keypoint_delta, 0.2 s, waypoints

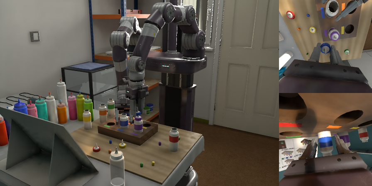R -82 514 1166, 4 55 -83, 100 0 5, 61. L -13 425 1071, 1 100 0, 78 -1 62, 32. Base. Camera 597, 0 30 95, 100 1 0

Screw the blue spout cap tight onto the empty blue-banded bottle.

R500500500500500500500500500 L469482538481500504519500499 B500500500
